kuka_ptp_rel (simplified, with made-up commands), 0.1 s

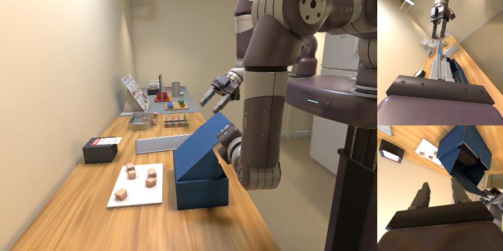R joints 20 4 55 124 -46 -55 -27, 396 -167 234, 71 38 -60, -65 68 -34, 53. L joints 19 66 16 97 -109 -91 130, 391 77 214, 0 -100 0, -63 0 -78, 2. Torso joints 866. Base. Camera 547 674 423, -8 -95 -29, -99 9 -4

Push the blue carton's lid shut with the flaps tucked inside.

R: PTP_REL {A1 -2.23, A2 -0.54, A3 -1.38, A4 0.07, A5 -0.90, A6 2.39, A7 0.11}
L: PTP_REL {A1 0.06, A2 0.24, A3 0.51, A4 -0.42, A5 -0.12, A6 0.01, A7 -4.03}
L: GRIP(0.0)
